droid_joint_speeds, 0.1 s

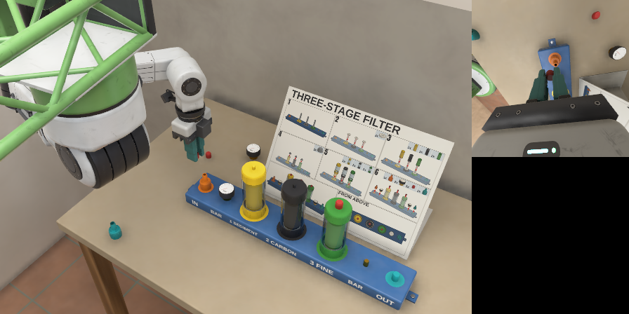R joints -72 78 103 112 -74 -83 55, 699 94 163, 0 0 -100, 99 -13 0, 15. Torso joints 504. Base. Camera -73 -448 1002, 65 36 -68, 46 -89 -3

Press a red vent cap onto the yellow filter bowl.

[0.49, -0.01, -0.22, 0.23, -0.07, -0.26, -0.66, 0.93, 0.000, 0.000, 0.000, 0.00]
